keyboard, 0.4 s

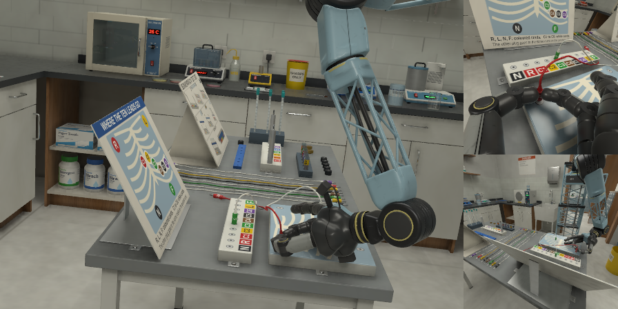R 146 446 1135, -73 40 55, 56 -13 82, 3, tips 0 -15 158, 30 95 176, 0 11 161, -30 108 170. Camera 1298, 2 24 97, 100 -9 0

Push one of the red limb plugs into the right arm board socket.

> d1 f2 w1 x3 thumb 0 -8 7 middle 0 12 11
